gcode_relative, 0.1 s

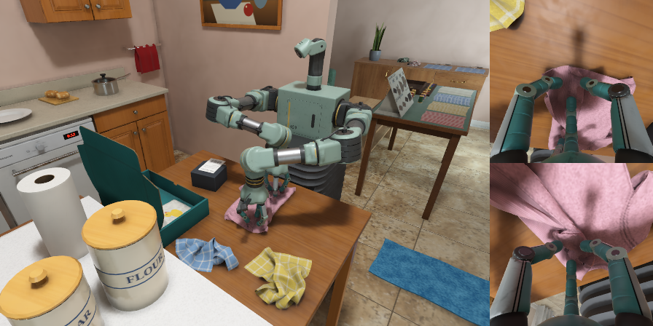R 397 52 48, 0 0 -100, -87 -50 0, 32, tips 0 -24 147, 21 12 147, -21 12 146. L 580 81 41, 0 0 -100, 71 -71 0, 32, tips 0 24 147, 21 -12 147, -21 -12 147. Base. Camera 1210 536 710, -68 -54 -50, -61 79 -1

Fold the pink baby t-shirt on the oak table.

T1 G91 G1 X1.3 Y0.6 Z-3.2 A0.0 B0.0 C0.0 S32.3
T2 G91 G1 X0.0 Y0.6 Z-2.8 A0.0 B0.0 C0.0 S32.1
